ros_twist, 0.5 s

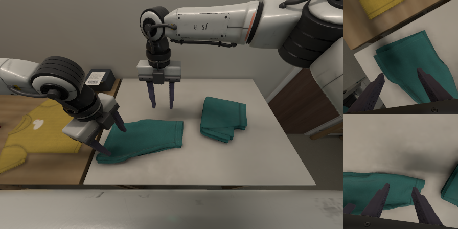R 451 37 927, -12 0 -99, -5 -100 1, 57. L 316 200 894, -1 1 -100, 94 -34 -1, 83. Base. Head 0 54. Camera 143 0 1291, 58 0 -81, 0 -100 0

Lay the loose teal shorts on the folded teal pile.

right_twist: {linear: {x: -0.003, y: 0.041, z: -0.020}, angular: {x: 0.00, y: 0.00, z: 0.00}}
right_gripper: {position: 0.057}
left_twist: {linear: {x: -0.012, y: -0.030, z: 0.014}, angular: {x: -0.01, y: -0.08, z: -0.54}}
left_gripper: {position: 0.074}
cmd_vel: {linear: {x: 0.000, y: 0.000}, angular: {z: 0.000}}
head: {pan: 0.00, tilt: 0.00}
